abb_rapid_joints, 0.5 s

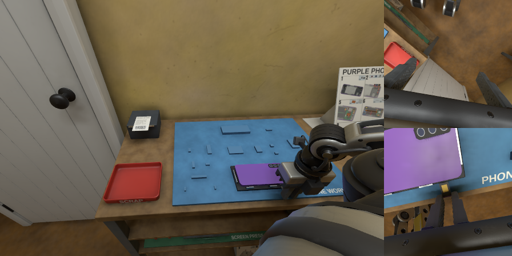R joints 61 122 -102 140 -110 55 54, 147 -415 33, 0 -1 -100, -53 -85 0, 15. L joints 115 47 -80 124 -59 102 -97, 300 150 305, 0 0 -100, 0 100 0, 110. Torso joints 413. Base. Head -35 39. Camera 110 -49 477, 63 -44 -64, -57 -82 0
T_ROB_R: MoveAbsJ [60.8,121.9,-101.6,139.6,-110.0,55.0,54.4], vmax, fine, tool0;
T_ROB_R: g_MoveTo 15.0;
T_ROB_L: MoveAbsJ [114.9,46.5,-80.1,124.2,-59.5,102.4,-97.4], vmax, fine, tool0;
T_ROB_L: g_MoveTo 110.0;
Set_torso [413.5];
Set_base [0.0,0.0,0.0];
Set_head [-35.0,39.5];

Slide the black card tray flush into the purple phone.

T_ROB_R: MoveAbsJ [60.9,121.2,-101.0,138.7,-109.2,55.3,53.9], vmax, fine, tool0;
T_ROB_R: g_MoveTo 11.0;
Set_head [-34.9,39.5];
